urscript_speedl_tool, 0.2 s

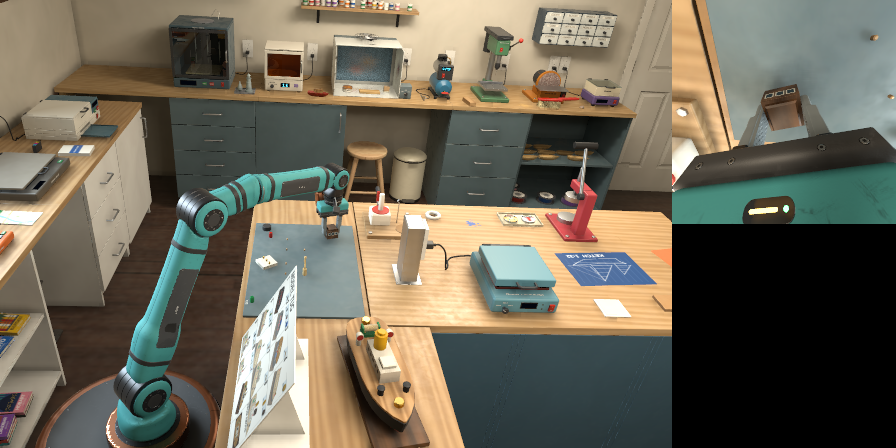R 48 1079 1788, 0 100 0, -93 0 -36, 44. Base. Camera 1127, 3 51 86, 100 -6 0

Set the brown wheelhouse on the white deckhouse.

speedl(in_tool([0.159, 0.030, -0.100, 0.00, 0.00, 0.00]), a=5)
rq_move(163)
set_base([0.000, 0.000, 0.00])
